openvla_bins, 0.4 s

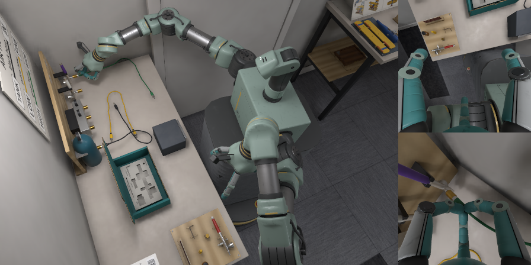R -544 -277 1342, -68 37 63, 62 -16 77, 3, tips 0 -10 130, 9 3 133, -9 2 133. L 101 123 888, -22 50 84, -65 -71 25, 142, tips 0 82 147, 71 -41 147, -71 -41 147. Base. Camera 1166, 6 -47 -88

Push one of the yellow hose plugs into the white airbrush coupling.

128 128 128 128 128 128 44 128 125 128 131 131 129 124 131 129 128 128 128 128 128 128 255 128 128 128 128 128 128 128 128 128 128 128 128
